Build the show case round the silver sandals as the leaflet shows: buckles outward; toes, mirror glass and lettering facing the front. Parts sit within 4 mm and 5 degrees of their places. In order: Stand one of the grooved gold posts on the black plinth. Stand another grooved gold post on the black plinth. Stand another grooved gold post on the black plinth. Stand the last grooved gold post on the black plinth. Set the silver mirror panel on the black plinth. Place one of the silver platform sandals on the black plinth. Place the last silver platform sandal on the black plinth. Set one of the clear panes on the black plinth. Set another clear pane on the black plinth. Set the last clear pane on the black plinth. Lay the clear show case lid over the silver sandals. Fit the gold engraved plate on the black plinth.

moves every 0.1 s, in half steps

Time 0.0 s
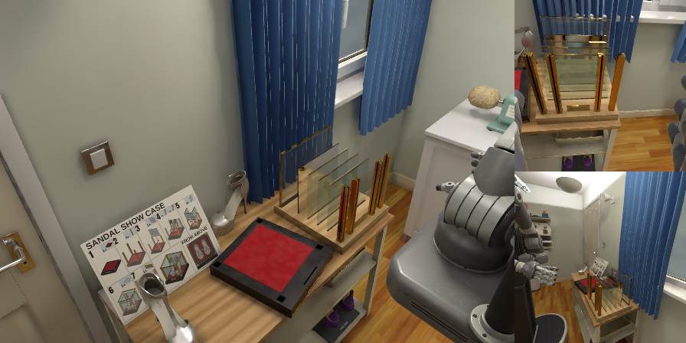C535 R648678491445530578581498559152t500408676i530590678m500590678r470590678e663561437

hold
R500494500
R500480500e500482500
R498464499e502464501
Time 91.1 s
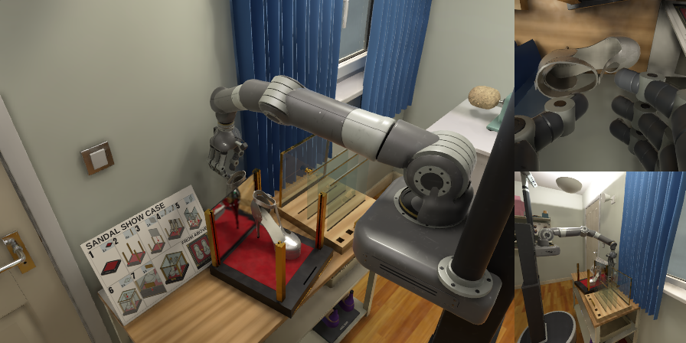C535 R463709558494600501428496431024t500475676i530523678m500522678r470522678e512604476

R500508500
R499518502
R499536504502500501500
R499552504
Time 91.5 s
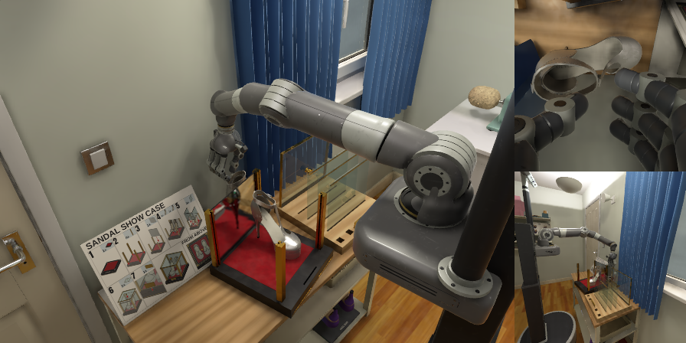C535 R463713558493600502428497431024t500475676i530523678m500522678r470522678e512607477

R499556502502500501500
R499550502
R500544500
R500540500
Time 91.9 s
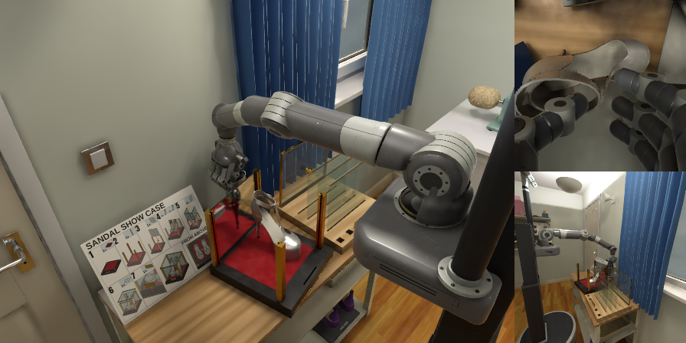C535 R463725558493600503428497431024t500475676i530523678m500522678r470522678e513616478

R500526500
R500514500t500504500i500496500m500496500r500496500
Rm500495500
R502504501t500504500i500495500m500495500r500495500
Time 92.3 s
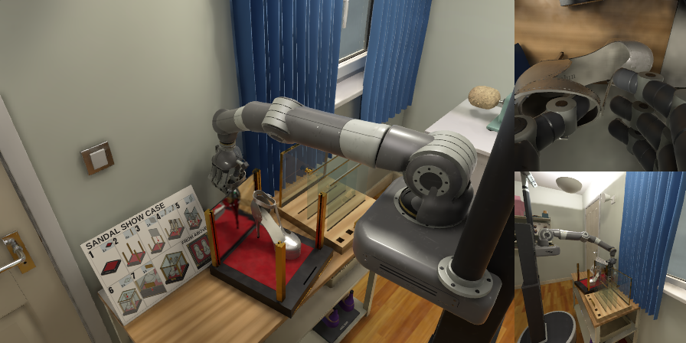C535 R462729558493600503428497431019t500478676i530520678m500519678r470520678e513619479

Rt500504500i500495500m500495500r500495500
R500500500t500504500i500495500m500495500r500496500
Rt500504500i500495500m500495500r500495500
Rt500504500i500495500m500500499r500495500
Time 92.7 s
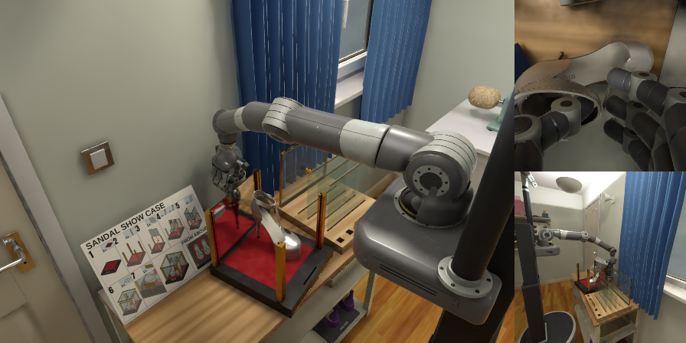C535 R462729558493600503428497431010t500482676i530515678m500515679r470515678e513619479

Rt500504500i500495500m500501499r500495500
Rt500501500i500495500r500495500
Rt500499500i500495500r500495500
Rt500504498i500499499m500497499r500499499
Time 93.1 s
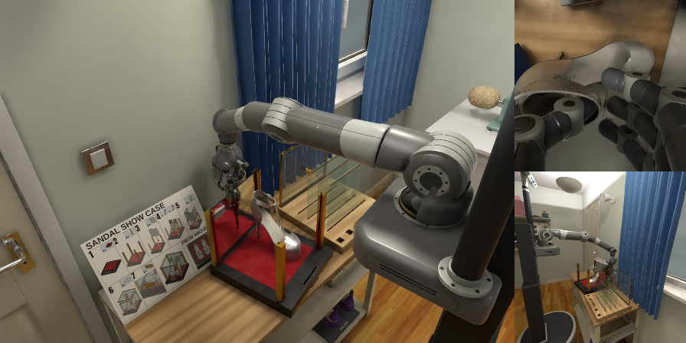C535 R463729558493600503428497431010t500484676i530509678m500516678r470509678e513619479

Rt500511496i500496498m500493498r500496498
Rt500513495i500496498m500493498r500496498
Rt500509497i500497499r500498499
Rm500493498r500499499
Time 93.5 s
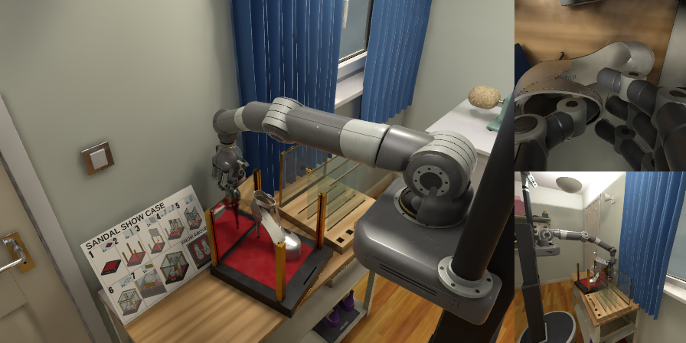C535 R463729558493600503428497431006t500487675i530505676m500516678r470505676e513619479

Rt500508497m500491498r500499500
Rr500499500
Rt500509496i500499499m500491497
R500500500499500502500t500510496i500498500m500490497r500498500
R500498500499500504500i500498499r500498499
R504496501494500506500t500511495m500490496
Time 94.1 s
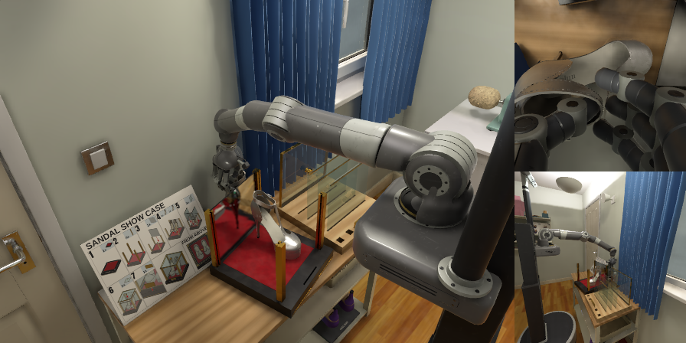C535 R462729558491600501428494431005t500488675i530503676m500516679r470503676e513619479

R506490502490500511500t500511495i500498499m500489496
R505480504489500513500t500512495m500488496r500499500
R505468504489498513500t500514494i500497499m500486495r500498499
R504456501490498509500t500515493i500497499m500484494r500497499
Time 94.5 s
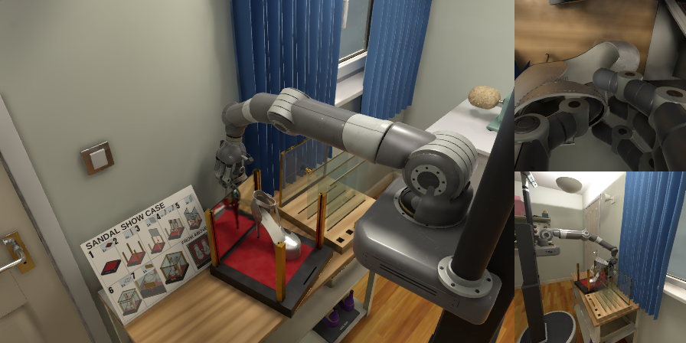C535 R463724559482598493429482432004t500490674i530501675m500517679r470502675e517616484

R503450503494500504500t500516492i500496498m500482492r500496498
R500456500
R501474498t500516492m500481492r500497499
R500488500m500480492
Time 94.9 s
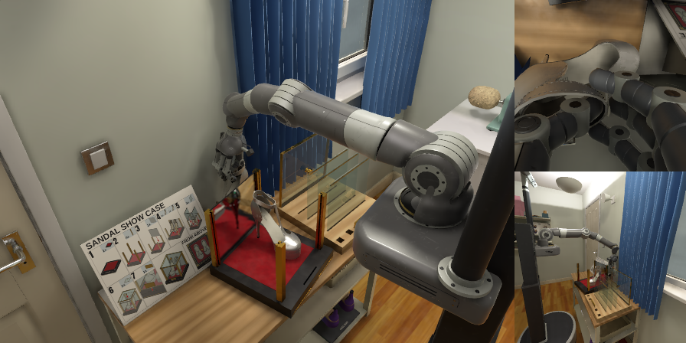C535 R464717559481598492429481432004t500491674i530498673m500517679r470498673e518610484

Ri500499500
R500498500499500502500t500515493
hold
hold
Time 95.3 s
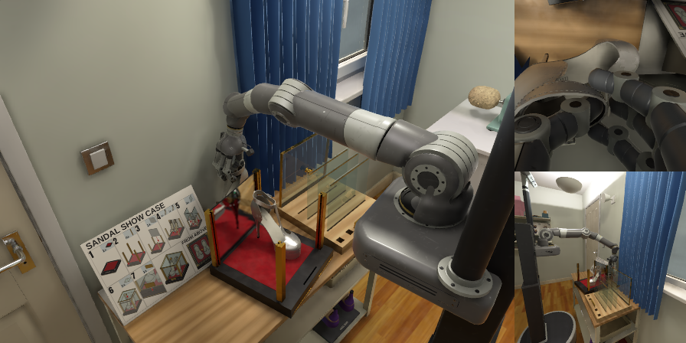C535 R463717559481598491429480432004t500491674i530497673m500518679r470497673e518610484

R502490501
R502480501
R500458500i500499500m500479491
R501436498
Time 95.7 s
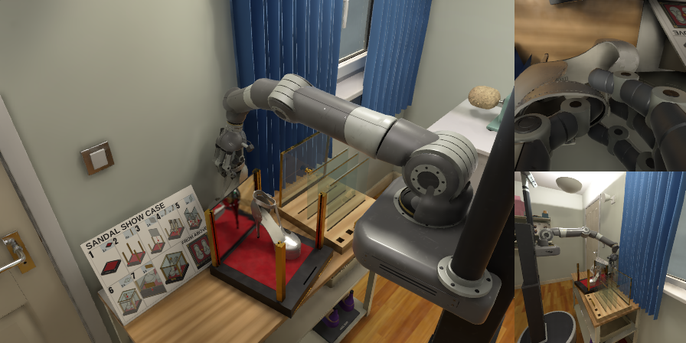C535 R463711559480598492429480432004t500491675i530497673m500518679r470497673e518606483

R501412498
R503398499
R502390501
R500390500i500499499m500477490
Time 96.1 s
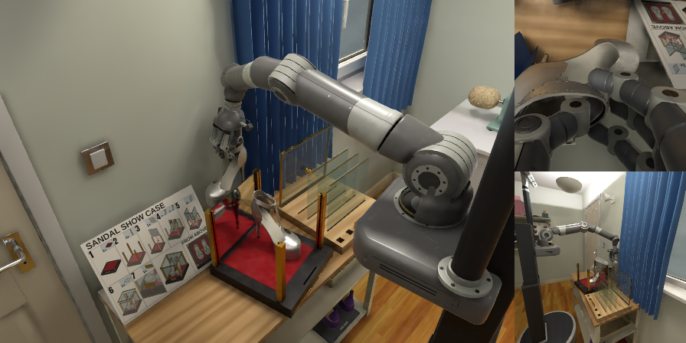C535 R464688559480598492429480432004t500491675i530497673m500518679r470497673e518592480

R501392498
R502392494498498499500
R510400484498492499500e519442488
R517408470498484499500e518434479
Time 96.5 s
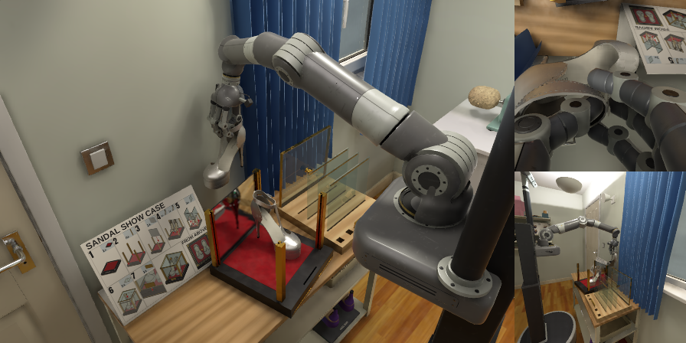C535 R465666556481598491432480429004t500491675i530497673m500517679r470497673e521579477

R525422454498476499500e513430464
R530434441498468499500e512430455
R533446433499464497500e515434454
R532452435499464497500
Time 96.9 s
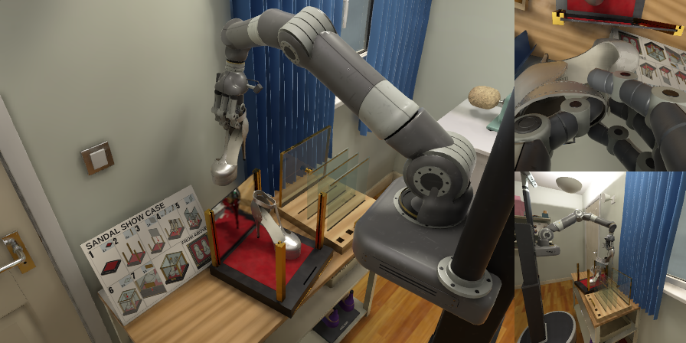C535 R471652543484598487451481415004t500491675i530497673m500517679r470497673e524563467

R531458437499462497500
R529466438499462497500
R526474441498462499500i500500501m500476490
R524478445498462499500
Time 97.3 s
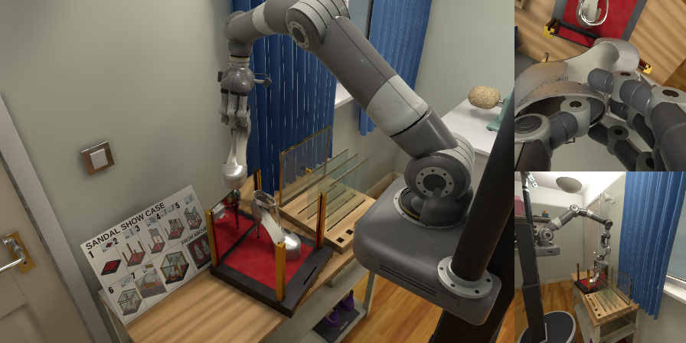C535 R478645530489598483478481404004t500491675i530497673m500517679r470497673e528552457

R522484446499462497500
R519488447499464497500
R517494449499464497500
R516500450499462497500
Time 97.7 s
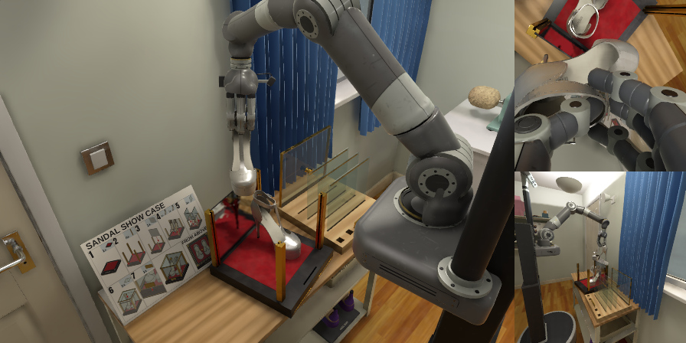C535 R482644518495598481506481402003t500491675i530497674m500517679r470497673e531545450

R515506452498462499500
R515510454498464499500
R514514456499464497500
R512518455499462497500
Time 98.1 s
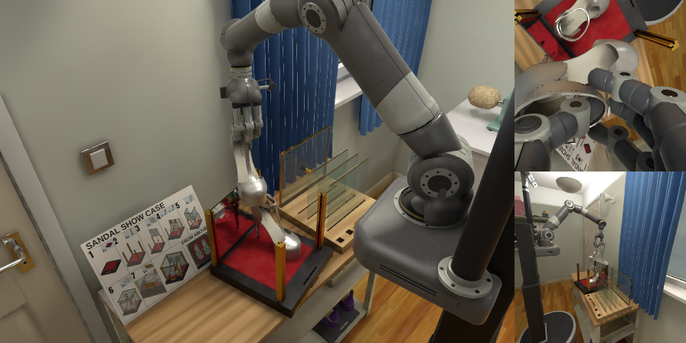C535 R485647508502598480534481408003t500491675i530497674m500517679r470497673e533542445

R509524457499464497500t500514494i500499499m500476489r500499500
R509528457498464499500
R509532458498464499500
R509536458500464500500
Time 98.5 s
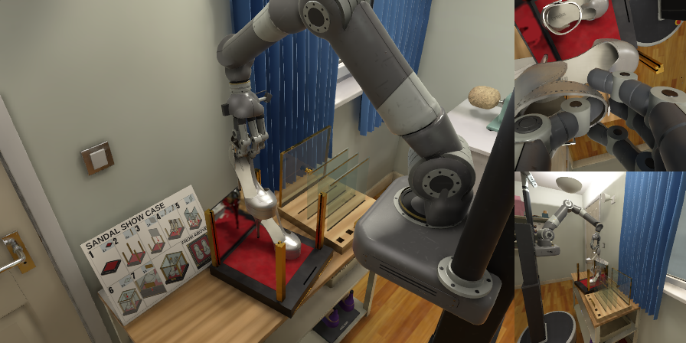C535 R487654498508598481558480421004t500491675i530496673m500517679r470496673e532540441

R509542458501462498500t500515493i500499500m500475489
R507546458499464497500
R505552463498468499500
R505558470500472500500
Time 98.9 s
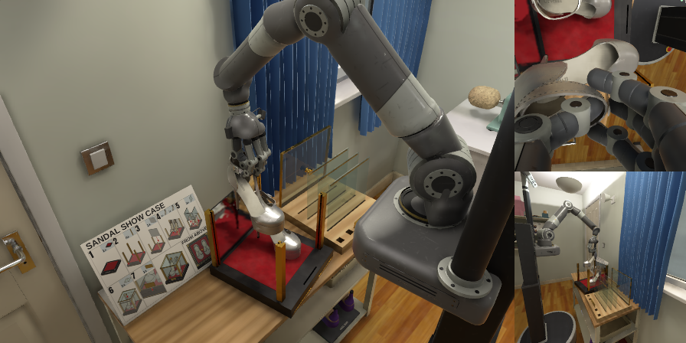C535 R489666490513598483577479439003t500491675i530496674m500517679r470496673e530541438

R503568480500480500500
R502576488500490500500m500474488
R503580497e467534520
R502582501e467538522
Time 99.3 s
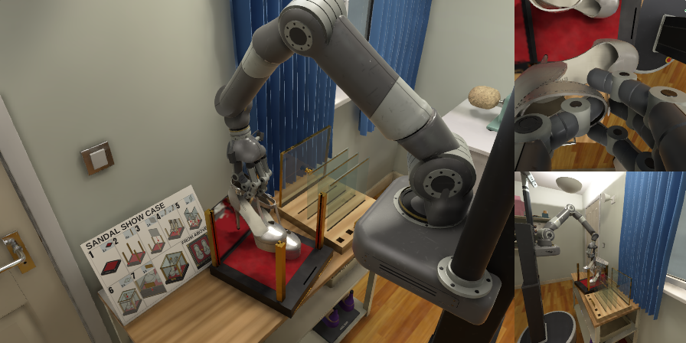C535 R489684487515598484581479445003t500491675i530496674m500517679r470496673e523548440

R502584501e465544521
R500584500e467546522
R498582499e468548523
R500580500e469548521
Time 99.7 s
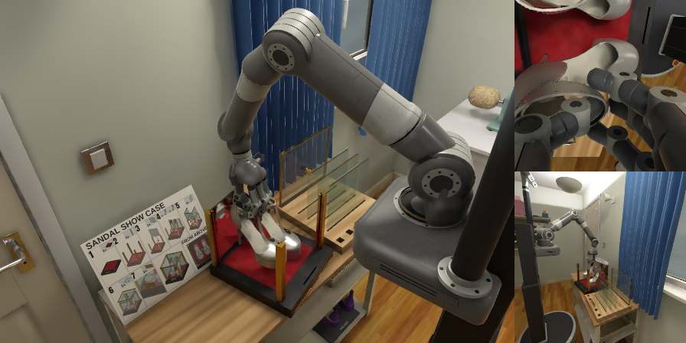C535 R489703487515598484581479445003t500491675i530496674m500517679r470496673e515559445

R502568501e474544518
R500552500e482534515
R501532498e488522509
R503514499e495510502
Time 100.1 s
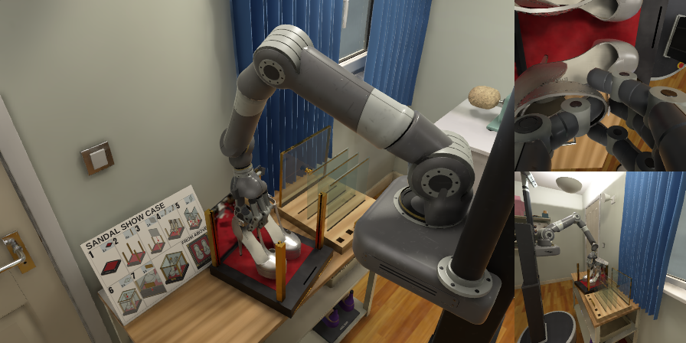C535 R489714487515598484581479445003t500491675i530496674m500517679r470496673e510567448

R500502500e499502502
Re501500503
hold
Rt500514494m500473487
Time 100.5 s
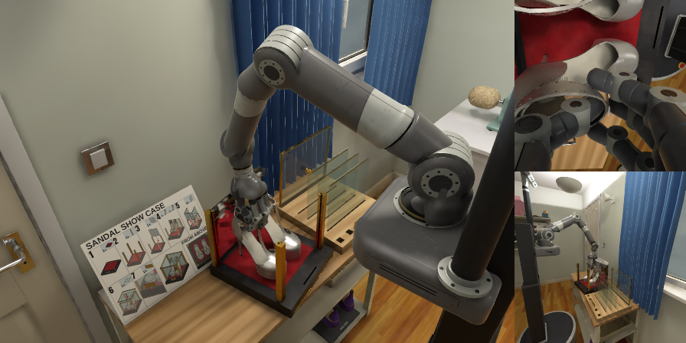C535 R489715487514598484581479445003t500491675i530496674m500517679r470496673e510567449

hold
R501498503
R501500504
R501504509498500499500
R500506513
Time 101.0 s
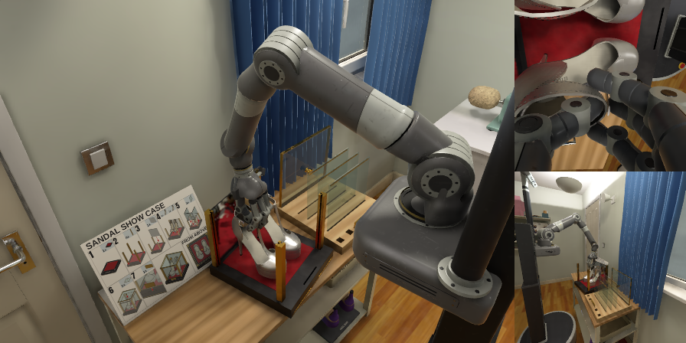C535 R489715488515598484581479445003t500491675i530496674m500517679r470496673e510568450

R498508510
R501508504
R502504501
R500500500
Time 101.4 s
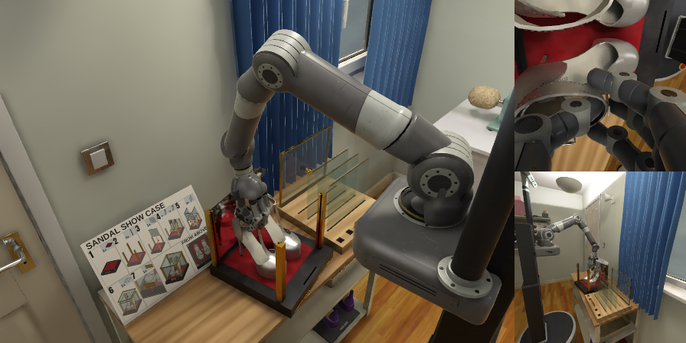C535 R489717490515598484581479445003t500491675i530496674m500517679r470496673e510570451

R500500500
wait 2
R501502498t500507497i500500501m500486494
R501502498501500503500t500500499i500499500m500499500
R503500499505500508500t500498500i500502500m500501500r500502500
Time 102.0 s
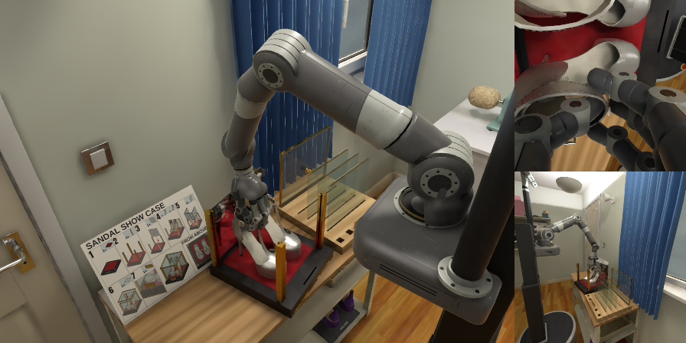C535 R489717490513598485581481445006t500490675i530496674m500519680r470496673e510570451

R503500497509500512500t500497500i500503500m500502500r500503500
R503502497510500514500t500496500i500505500m500503499r500505500
R503502499510500514500t500492500i500514501m500507499r500513502
R502498501507500509500t500485500i500516502m500510499r500518503
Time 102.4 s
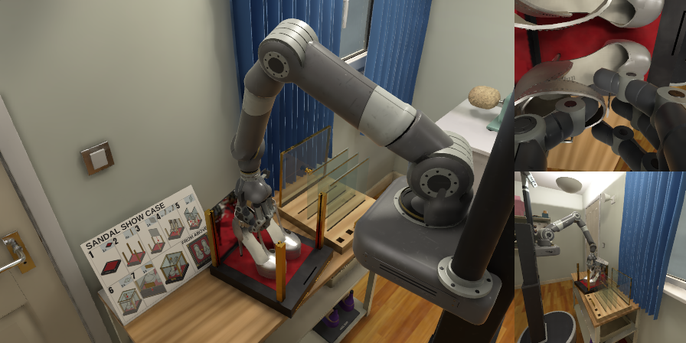C535 R489718490503600492582493444016t500484675i530505674m500524679r470505674e513565451

R503498499504500506500t500489500i500518503m500505499r500518504
Ri500513503m500499499r500513503
Ri500509502m500495500r500508502
Rt500500501
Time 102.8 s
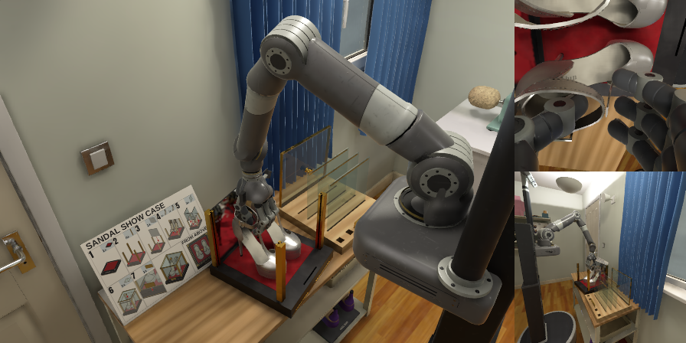C535 R489717490501600493583495444026t500475675i530521678m500524678r470521678e514563451

hold
hold
hold
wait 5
R500492500
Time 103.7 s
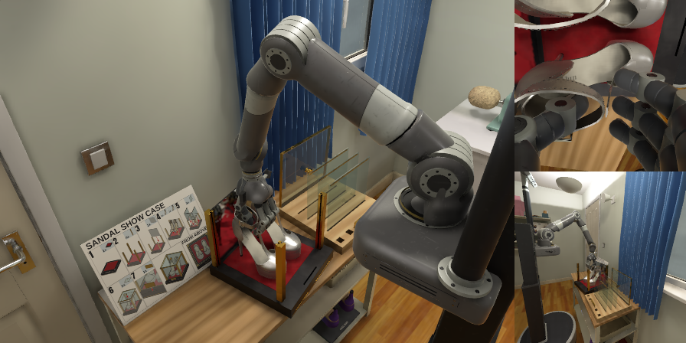C535 R490717490501600493583495444024t500476676i530522678m500523678r470522678e514563451

R500482500t500505500i500496501m500495500r500497501
R500460500t500504499i500499500m500498499r500499500
R502440501t500511496i500495498m500494498r500495498
R509428505t500503499i500498499m500498499r500498499
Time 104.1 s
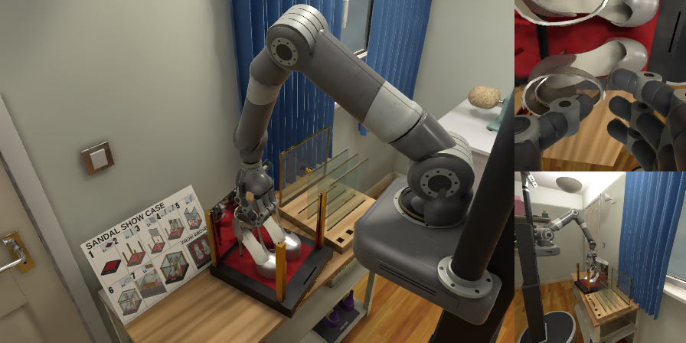C535 R490707490501600493583495444013t500482674i530519677m500518677r470519677e517558448

R519426511t500507498i500495499m500496499r500496499
R540436525498498499500t500498501i500501501m500501501r500501501
R562450540496498499500t500504499i500499500m500498500r500499500
R578460550t500496502i500501501m500501501r500500501e547470528
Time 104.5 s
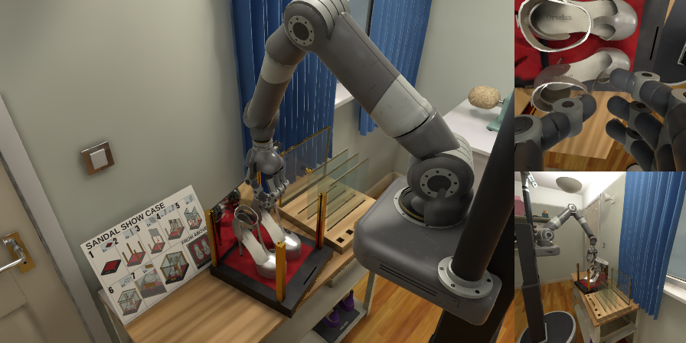C535 R500693497501600492583495444009t500484674i530517677m500517677r470518677e526548446

R584464550r500500501
R589468547498498499500
R592470546499498497500
R592474544
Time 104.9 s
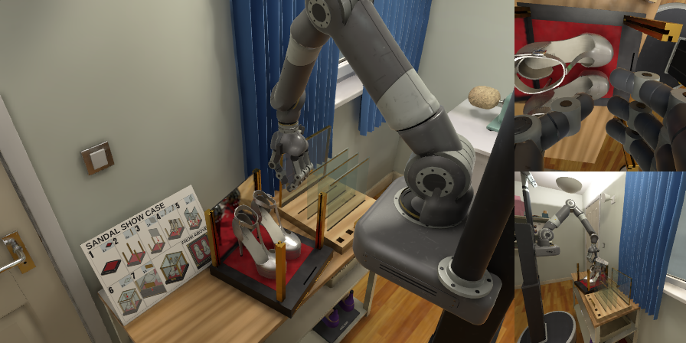C535 R521686507502600491584494445014t500481676i530518678m500518678r470518678e537542452

R594480541499502496500
R596484539501502496500
R598488540504502495500
R599492538506502494500
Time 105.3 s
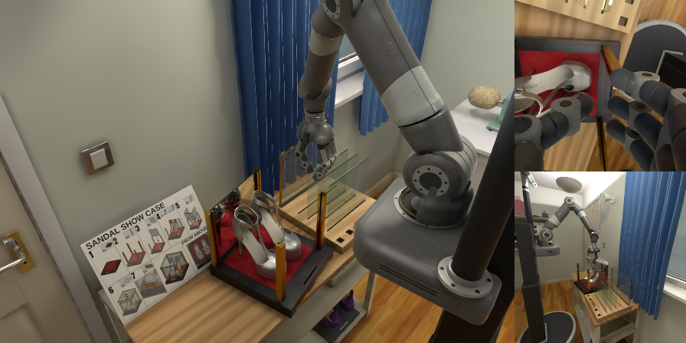C535 R543683516504600493582492444014t500481676i530518678m500518678r470518678e544539456

R597496537506502494500
R598502536509504493500
R597508537512506491500e502508518
R592516540515506488500e491516520
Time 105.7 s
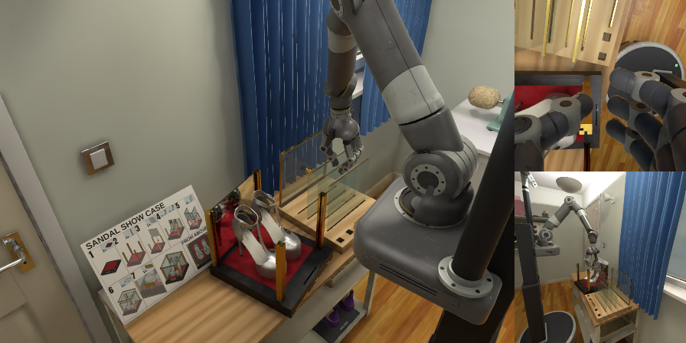C535 R565684525509600500580493441014t500481676i530518678m500518678r470518678e548540461

R585524542517506487500e477526522
R572534548523508485500
R556540552528510482500
R528544553531512479500
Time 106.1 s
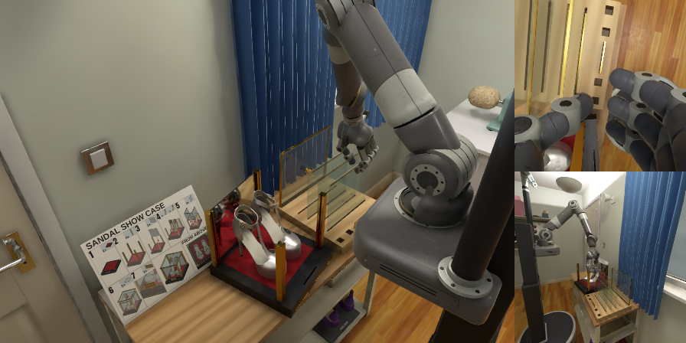C535 R580692536521596516575494434014t500481676i530518678m500518678r470518678e543547467

R502546554533512480500
R481544553530510481500
R470538547527508484500
R473526533519504490500
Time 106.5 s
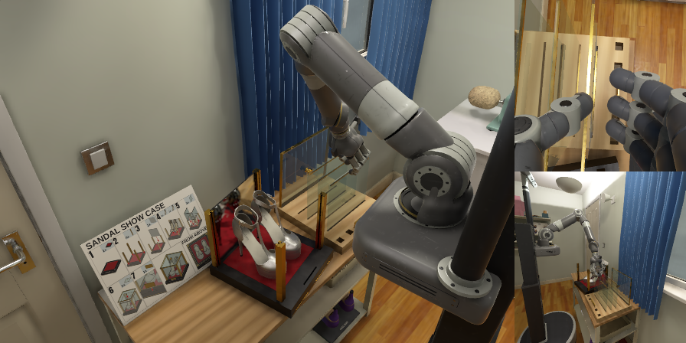C535 R577700546534589531570498429014t500481676i530518678m500518678r470518678e525563468

R481512517510502495500
R492504505
R497502501503500499500
hold
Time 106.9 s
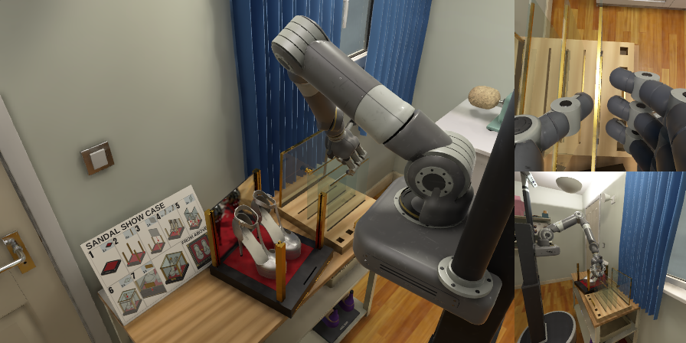C535 R575702548536587534569500428014t500481676i530518678m500518678r470518678e520568466

hold
hold
hold
R501506503
R502514505
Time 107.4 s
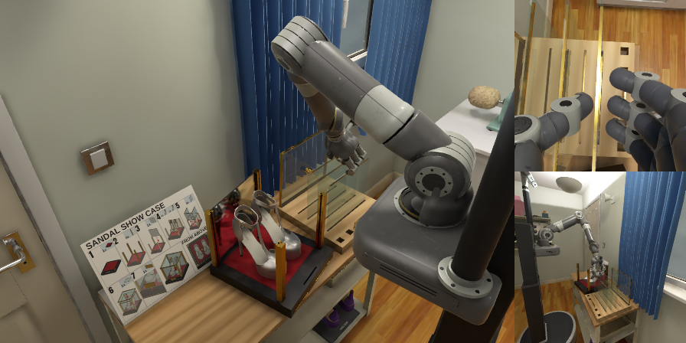C535 R575702549536586535569500428014t500481676i530518678m500518678r470518678e520568467

R505526508
R509536512
R509540510
R509536510
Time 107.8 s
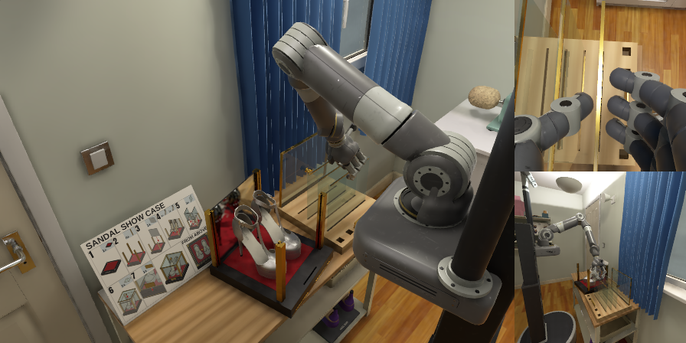C535 R577709551536586535569500428014t500481676i530518678m500518678r470518678e521573472

R508534507
R508530507
R504520506
R503508503t500504500i500496500m500496500r500495500
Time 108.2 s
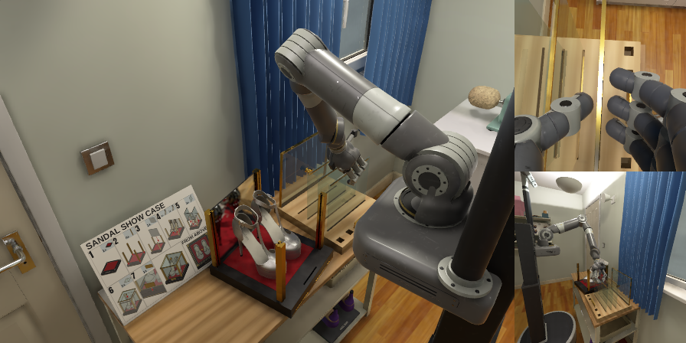C535 R578716553536586535569500428014t500481676i530518678m500518678r470518678e523577477

R500504500t500505500i500495500m500495500
Rt500505500i500495500m500495500r500494500
R500502500t500505500i500495500m500495500r500494500
Rt500505500i500495500m500495500r500494500
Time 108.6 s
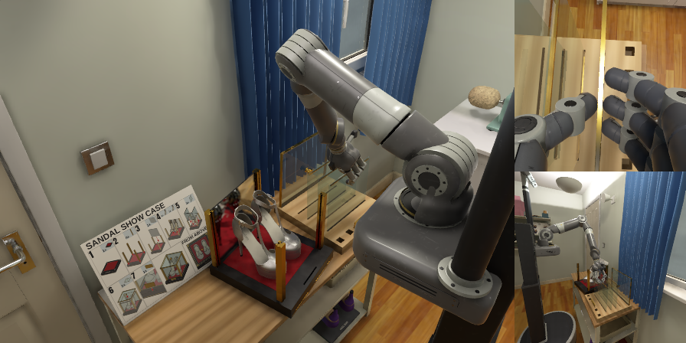C535 R579716553536586535569500428004t500486676i530512678m500512678r470512679e523578478

Rt500502500i500495500m500495500r500499500
Rt500504498i500498499m500498499r500497498
Rt500512494i500495497m500495497r500493496
Rt500520490i500492495m500491495r500488495
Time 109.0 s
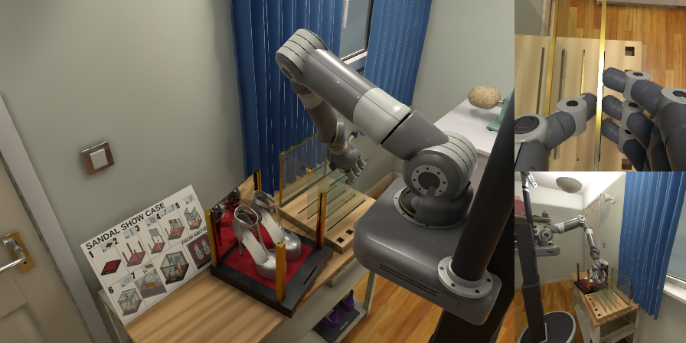C535 R579717553536587535569500428000t500487676i530510678m500510678r470510678e523578478

Rt500522489i500490495m500490495r500488495
Rt500521490r500488495
Rt500520490m500490496
Ri500490496
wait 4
R498498499
hold
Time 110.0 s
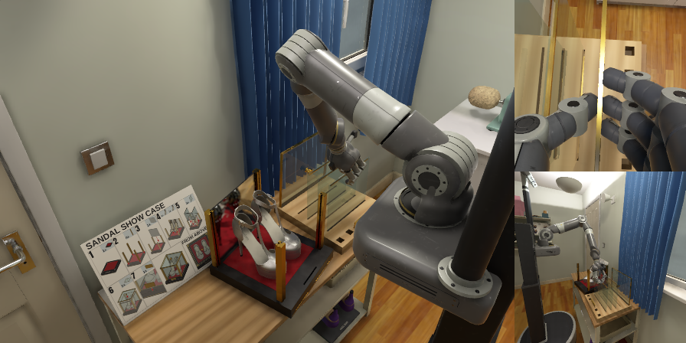C535 R579717553536587534569500428000t500488675i530510677m500510677r470510678e523578478

hold
R500498500
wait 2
R500496500
R501492498500502500500
R502480494498502499500
